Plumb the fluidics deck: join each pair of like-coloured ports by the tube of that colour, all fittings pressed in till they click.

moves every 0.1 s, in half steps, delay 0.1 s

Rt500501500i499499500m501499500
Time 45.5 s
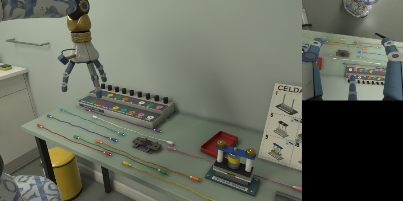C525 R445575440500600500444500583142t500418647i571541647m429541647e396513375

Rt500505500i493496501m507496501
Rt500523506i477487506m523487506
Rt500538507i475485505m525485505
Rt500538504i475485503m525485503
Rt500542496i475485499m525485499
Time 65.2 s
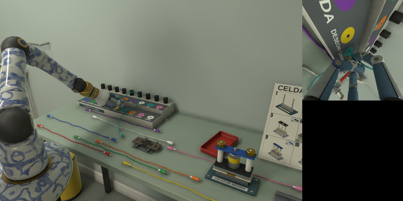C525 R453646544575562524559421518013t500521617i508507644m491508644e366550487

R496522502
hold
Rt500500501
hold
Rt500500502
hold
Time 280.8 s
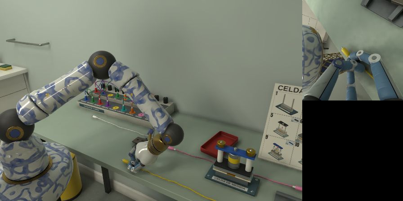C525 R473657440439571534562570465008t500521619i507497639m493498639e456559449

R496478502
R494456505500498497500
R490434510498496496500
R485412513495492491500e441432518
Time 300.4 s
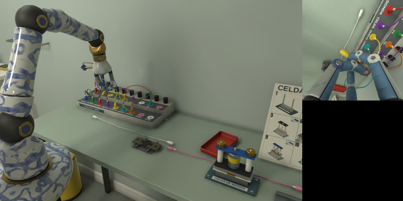C525 R439612532510599511566485573009t500521617i506495639m492498641e403522455

R481502607531510473500
R483504608530510470500
R483504608530510470500
R481506607529510469500
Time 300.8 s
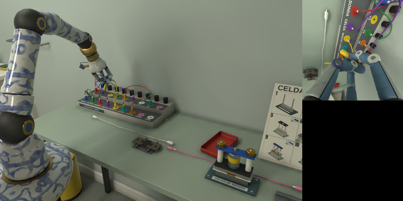C525 R436612556531590529566457562009t500521618i506495639m492498641e396526464

R482512605529510469500
R482520605529510469500
R486532597526508469500
R487542586523508470500
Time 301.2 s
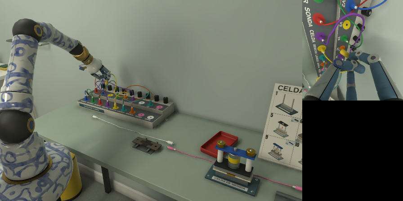C525 R434616578552575542558434547009t500521617i506495639m492498641e384537479

R490546565518506476500
R493544545513502483500
R498534526
R500520513504500495500
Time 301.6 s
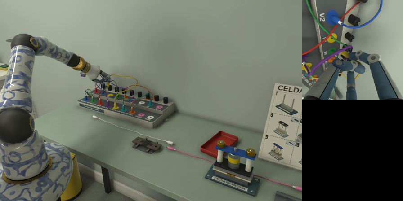C525 R432624589561564546551423538009t500521617i506495639m492498641e375550488

R502510504
hold
hold
hold
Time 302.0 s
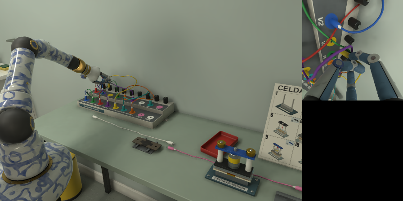C525 R433626590562563547550422538009t500521618i506495639m492498641e374551489

hold
hold
R501510498
R503524500
R503536502
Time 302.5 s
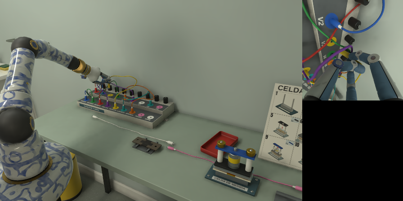C525 R433627590562563547550422538009t500521617i506495639m492498641e373552490

R503540502
R504534501
R506524499
R506516499
